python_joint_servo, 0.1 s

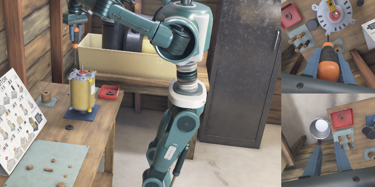R joints 117 71 -102 118 104 -98 47, 374 -311 384, 0 -1 -100, 0 100 -1, 25. L joints 109 -4 -107 54 115 -87 16, 530 -50 378, 1 0 -100, 63 78 1, 29. Torso joints 483. Base. Camera 61 1607 921, 7 -90 -43, -99 -11 7
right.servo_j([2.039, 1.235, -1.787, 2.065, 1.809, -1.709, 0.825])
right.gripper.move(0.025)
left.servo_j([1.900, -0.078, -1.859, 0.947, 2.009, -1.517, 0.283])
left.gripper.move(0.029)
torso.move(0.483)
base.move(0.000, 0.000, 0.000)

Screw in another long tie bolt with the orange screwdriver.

left.servo_j([1.927, -0.084, -1.914, 0.955, 2.065, -1.485, 0.796])
left.gripper.move(0.001)
